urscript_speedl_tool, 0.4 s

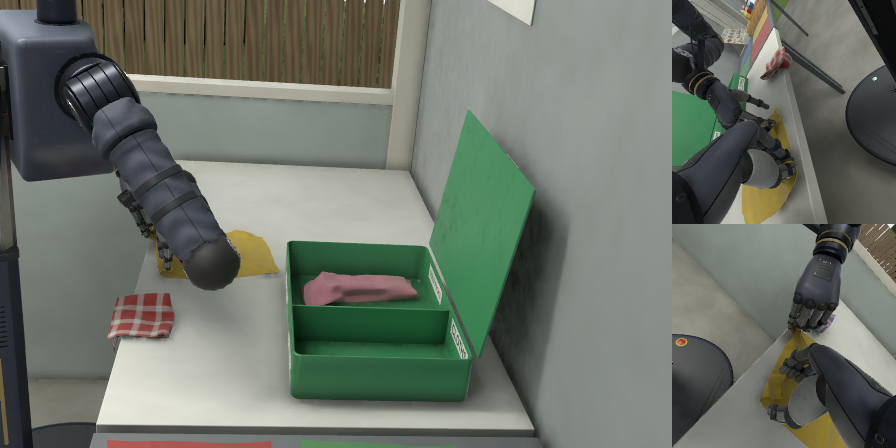R -306 797 1612, 2 100 -5, -28 5 96, 46, tips 15 16 125, 21 78 126, 4 77 125, -12 78 122, -28 80 109. L -373 792 1737, 32 94 13, -37 0 93, 0, tips 17 -38 125, 20 -51 126, 4 -47 124, -13 -47 121, -28 -49 109. Base. Camera 832, 3 39 92, 100 -8 0

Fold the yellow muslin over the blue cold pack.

speedl(in_tool([-0.005, 0.011, 0.001, 0.02, 0.00, -0.03]), a=5) # right
rq_move(116) # right
set_thumb([0.000, -0.008, 0.000]) # right
set_index([0.000, 0.007, 0.000]) # right
set_middle([0.000, 0.007, 0.000]) # right
set_ring([-0.001, 0.007, 0.001]) # right
set_little([0.000, 0.007, 0.000]) # right
speedl(in_tool([0.000, 0.000, 0.000, 0.00, 0.00, 0.00]), a=5) # left
rq_move(255) # left
set_thumb([0.000, 0.000, 0.000]) # left
set_index([0.000, 0.000, 0.000]) # left
set_middle([0.000, 0.000, 0.000]) # left
set_ring([0.000, 0.000, 0.000]) # left
set_little([0.000, 0.000, 0.000]) # left
set_base([0.000, 0.000, 0.000])
